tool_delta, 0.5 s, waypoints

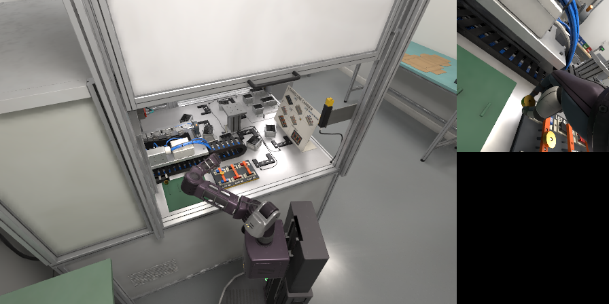R -125 1174 1067, -4 100 -1, -26 0 96, 11, tips 13 22 104, 13 53 105, 6 37 54, -8 34 48, -18 34 44. Base. Camera 1252, 0 69 72, 100 0 0

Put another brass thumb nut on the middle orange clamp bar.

R380485474499499537489t501515496i502486495m500501499r500501499l500501499 B500500500
